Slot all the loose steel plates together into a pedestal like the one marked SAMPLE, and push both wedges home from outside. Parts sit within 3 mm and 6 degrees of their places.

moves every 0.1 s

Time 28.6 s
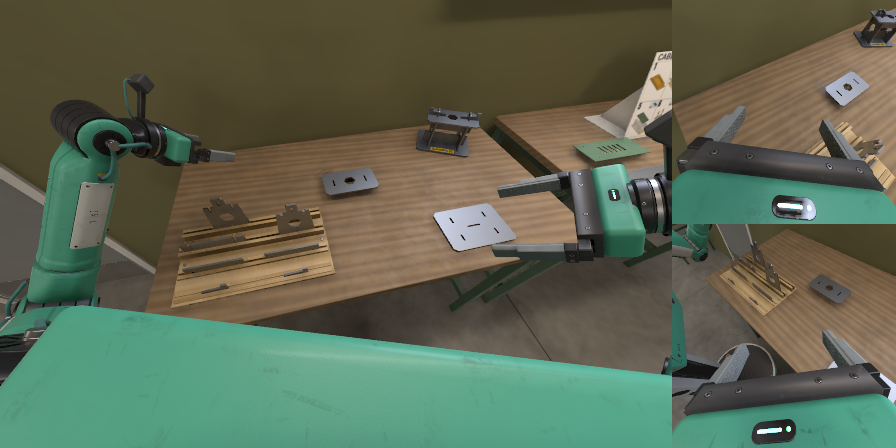C554 R565570305431564535541494591110e648605247 L427583368535564569587506451110e367612277 E506554

R500499499 L500499499
R500497499 L500496499
R500491499e500491500 L500490499e500491501
R500482499e499483500 L500482499e500483500
R500476498e500477501 L499476498e500477501
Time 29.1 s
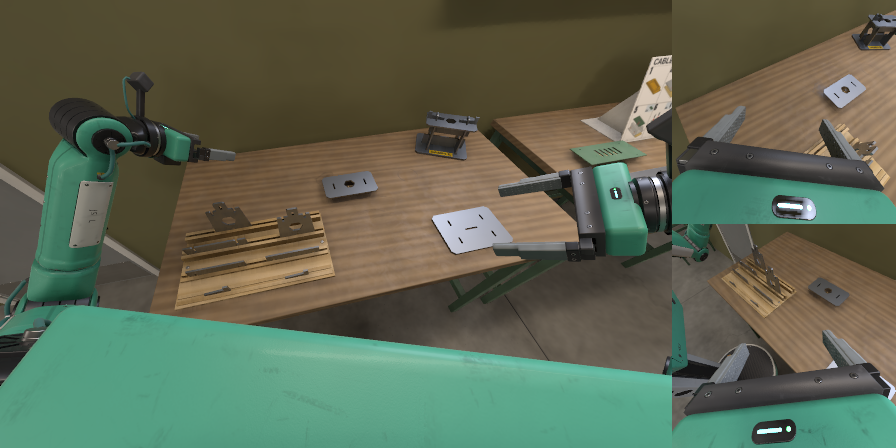C554 R565569305431564535541494591110e648606248 L427582368535564569587506451110e367613278 E506554

R500474498e502475503 L500474498e500477503
R500475499e502476503 L500475499e500478503
R500478499e500479501 L500478499e500479501
R500480499e499481500 L500480499e501480500
R500482499e498483498 L500481499e501481499
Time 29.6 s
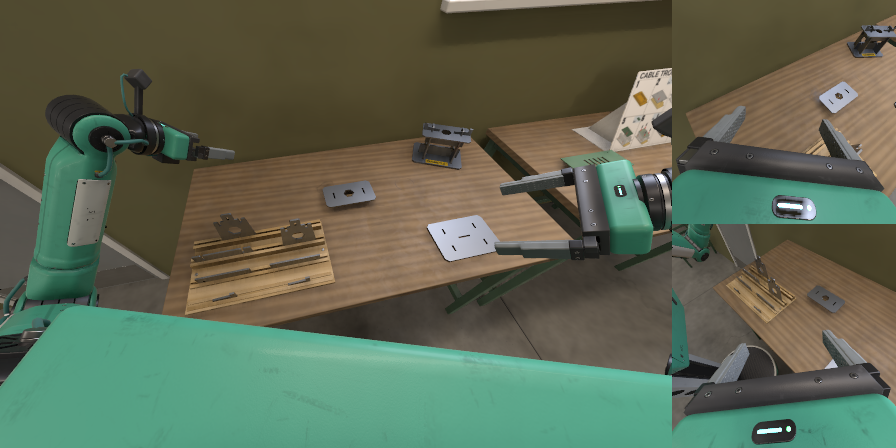C554 R565568305431564535541494591110e649605248 L427581368535564569587506451110e366612278 E506554

R500487499e497487496 L500487499e501485496
hold
hold
hold
hold
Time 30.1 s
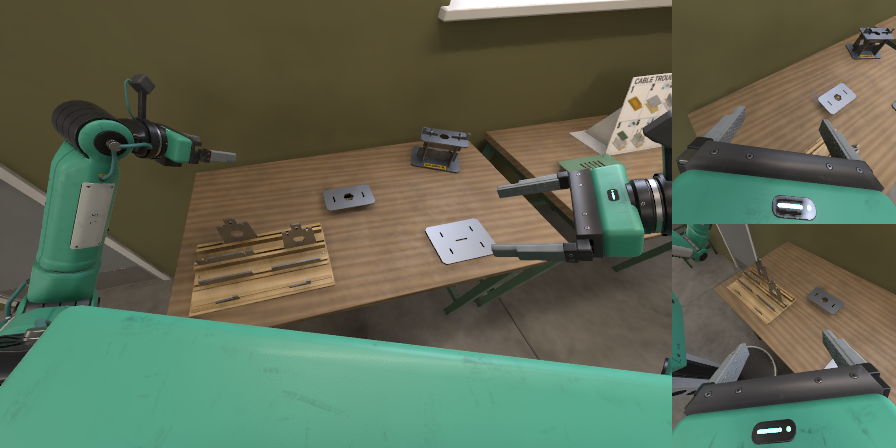C554 R565570305431564535541494591110e648605247 L427583368535564569587505451110e367612277 E506554

hold
B499500502
B497503510
B493507523
B488511536
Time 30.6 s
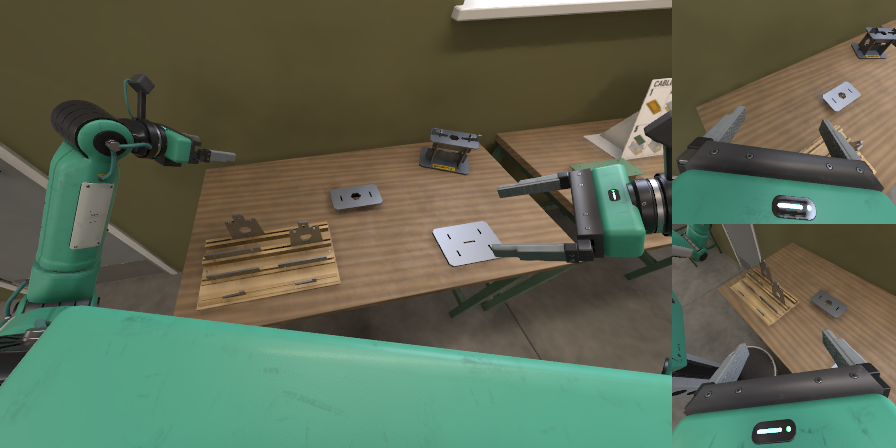C554 R565570304431564535541495591110e648605245 L427583367534564569587506451110e367612279 E506554

B483514549
B479516559
B476518567
B475519571
B475520573
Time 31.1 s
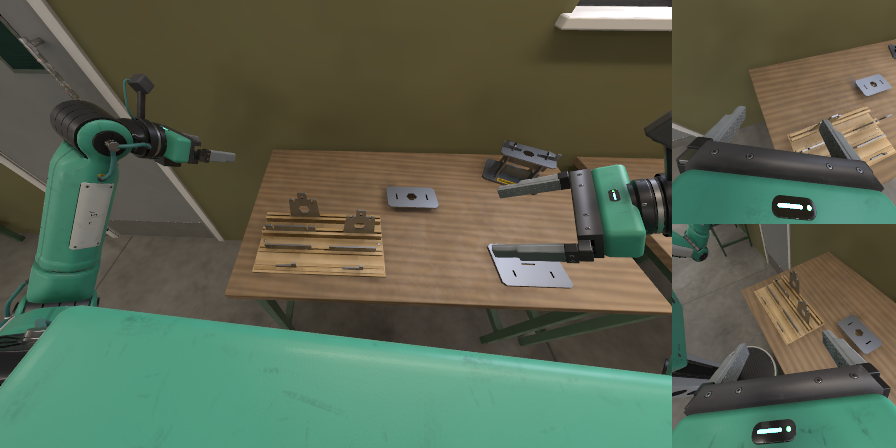C554 R565570304431564535541494591110e648605247 L427583367535564569587506451110e366612277 E506554

R500499499 L500499499 B476519571
B477518566
B480516558
B484513548
B488509535
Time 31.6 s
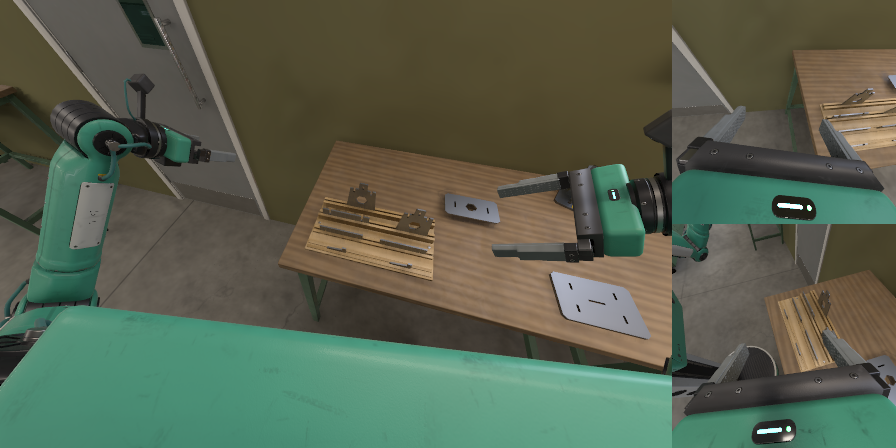C554 R565570305432564535541494591110e650605246 L427583368535563569587505451110e369612280 E506554

B493506521
hold
hold
hold
hold
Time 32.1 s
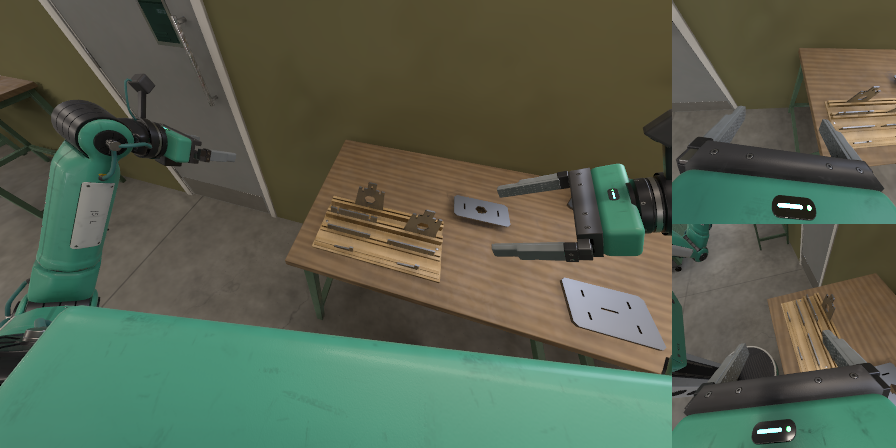C554 R565570305431564535541495591110e648605247 L427583368535564569587505451110e366612277 E506554

hold
hold
hold
hold
E496500
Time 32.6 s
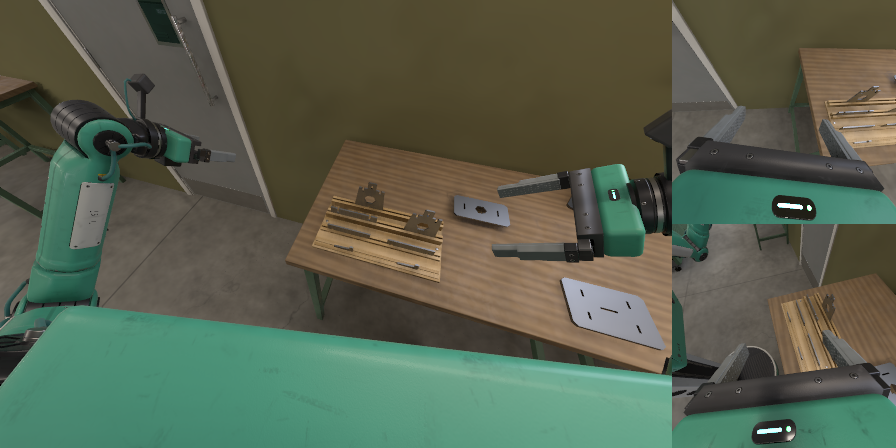C554 R565570305431564535541494591110e648605247 L427583367535564569587506451110e366612277 E506554

E477500
E446500
E412500
E386500
E374500
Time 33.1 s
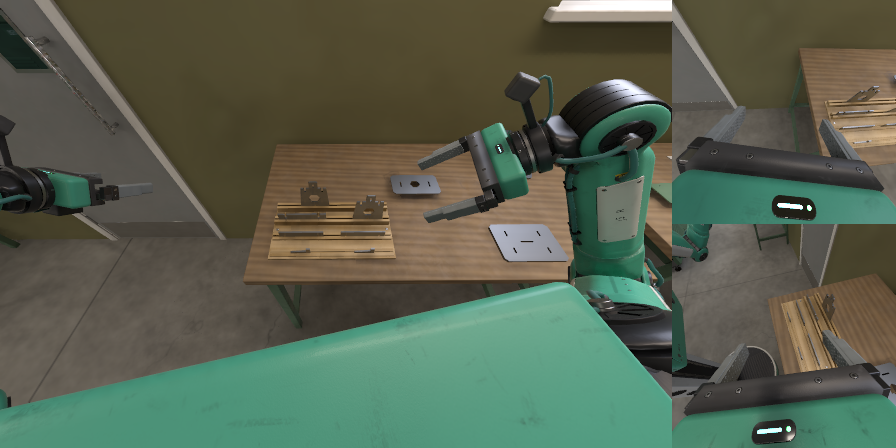C554 R533570323423564506503494600110e631605301 L381583329506564577599506487110e359612223 E484554

E379500
E401500
E436500
hold
hold
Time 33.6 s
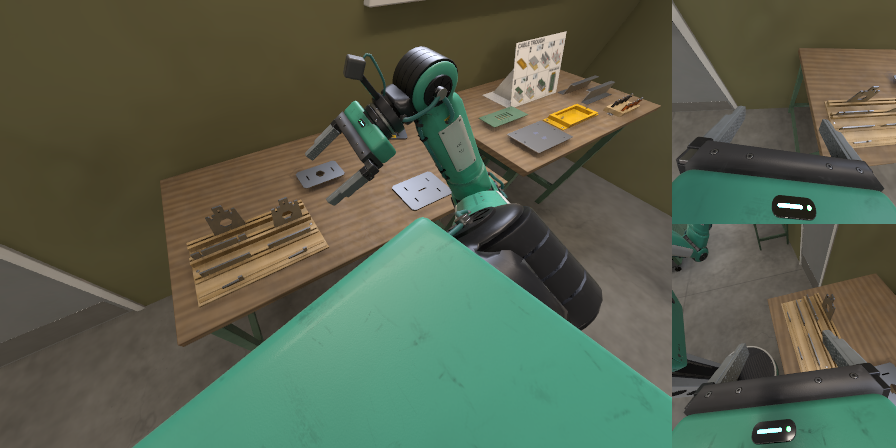C554 R492570328428564474462494592110e591605349 L352583271474564573595506529110e375612165 E460554

hold
hold
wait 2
R496502500501500499460
R489505501501500497460
R479509504502500494460
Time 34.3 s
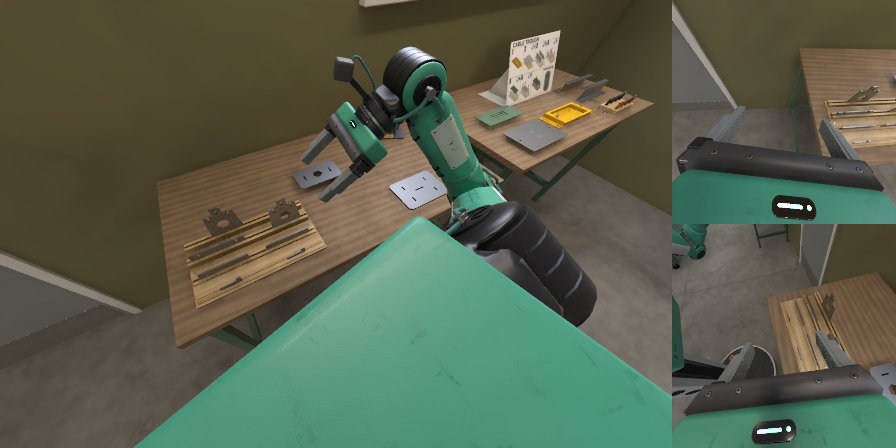C554 R489571328429566474461495592080e589604351 L351583270473564572595506530110e376612164 E459554

R470513506504500492460e471485524
R462516507505500490466e455490526
R457518508505500488500e443494524
R455519509505500488500e439496519
R455520508506500488500e441495515
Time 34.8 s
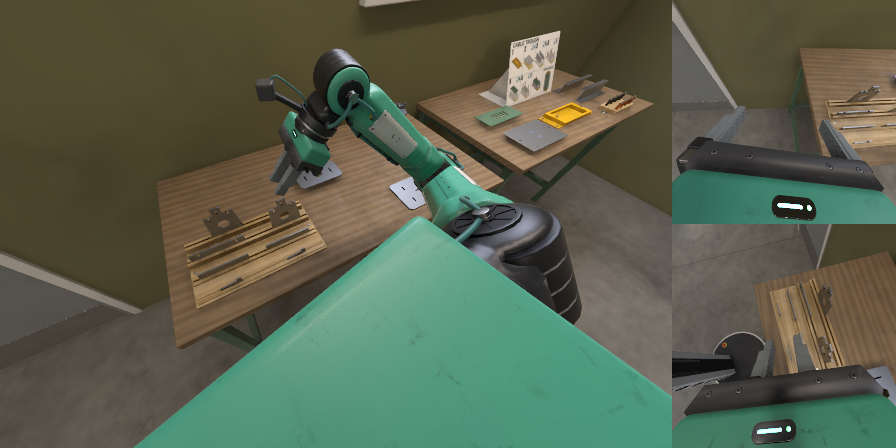C554 R468581332444580479459495591028e565598363 L352583270473564572595506530110e376612164 E459554

R455520507506500487500e448483516
R455519507506500487500e455474516
R456521507506500487500e454473512
R457522506506499486500e451472508
R457523504506499485500e451469506
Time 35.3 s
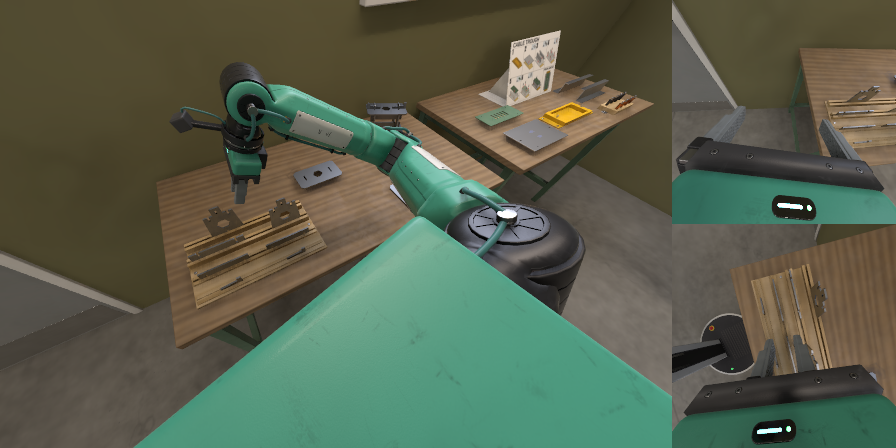C554 R443593335468594489456496590028e538586370 L352583270473564572595506530110e376612164 E459554

R457523503507500485500e447469501
R458524501508500484500e444469496
R459526499508499483500e441466491
R461527498508499482500e440467485
R462527496508499481500e436467477
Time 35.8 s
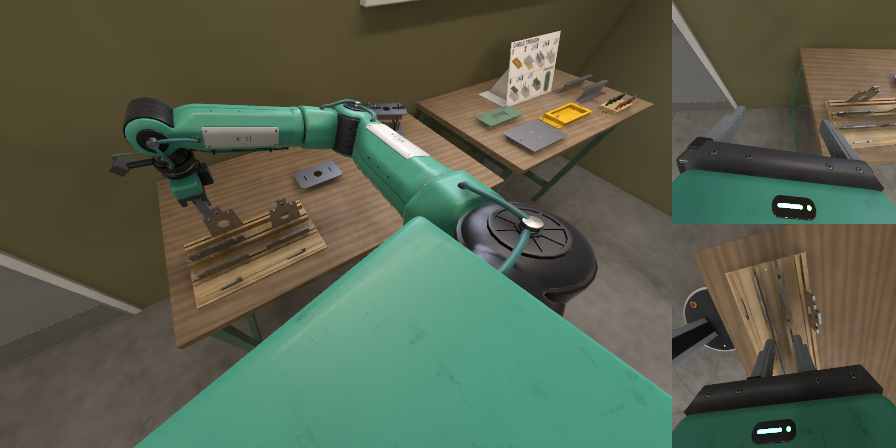C554 R421607336500600503454497589028e508568367 L352583270473564572595506530110e376612164 E459554

R463528494508499481500e435468469
R464529493508499482500e434477460
R471529494507500485500e443489459
R479528495505500489500e458502464
R489522498503499494500
